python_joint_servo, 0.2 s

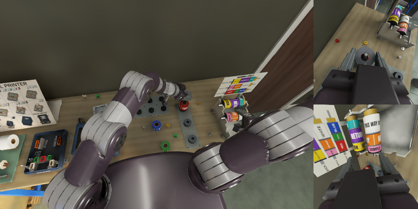R joints 76 46 27 108 -71 -51 86, 306 -506 172, 77 -7 -64, -64 0 -77, 74. L joints -37 69 4 71 -79 -27 50, 499 -273 182, 19 -71 -67, -97 -25 -1, 57. Torso joints 891. Base. Camera 11 -15 902, 53 -9 -85, -16 -99 0
right.servo_j([1.332, 0.808, 0.467, 1.876, -1.238, -0.885, 1.501])
right.gripper.move(0.074)
left.servo_j([-0.652, 1.205, 0.069, 1.245, -1.382, -0.475, 0.866])
left.gripper.move(0.057)
torso.move(0.891)
base.move(0.000, 0.000, 0.000)

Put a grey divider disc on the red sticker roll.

right.servo_j([1.333, 0.808, 0.467, 1.876, -1.239, -0.885, 1.502])
left.servo_j([-0.650, 1.222, 0.079, 1.230, -1.355, -0.479, 0.835])
left.gripper.move(0.053)
